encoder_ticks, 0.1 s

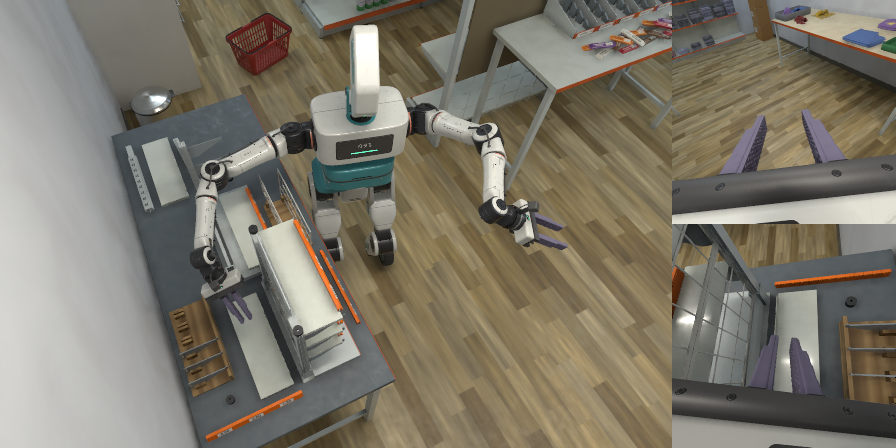R joints 95 70 -103 63 -57 58 -21, 598 -495 205, 50 33 -80, 16 -94 -29, 18. L joints 120 26 -119 54 -122 100 90, 639 482 482, 21 86 -47, 97 -24 0, 54. Torso joints 329. Base. Camera 1249 -296 1709, -53 9 -84, 18 98 -1
3135,2841,880,2768,1394,2705,1811,18,3414,2340,697,2662,656,3187,3072,54,329,0,0,2048

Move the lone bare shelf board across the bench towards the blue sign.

3063,2832,880,2804,1403,2617,1774,18,3414,2340,697,2661,656,3186,3072,54,329,0,0,2048
